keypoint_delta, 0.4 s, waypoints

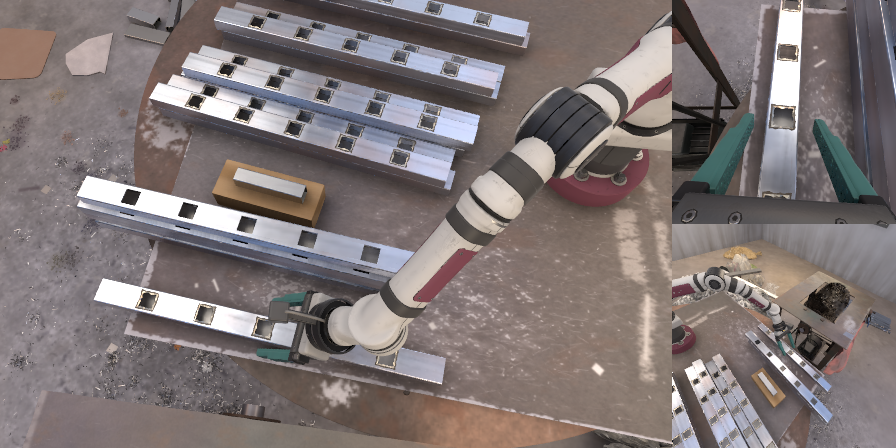R -123 776 165, -62 77 15, 23 -1 97, 68. Camera 815, -3 92 40, 100 3 0

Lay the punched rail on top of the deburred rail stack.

R486520503503500512498500489
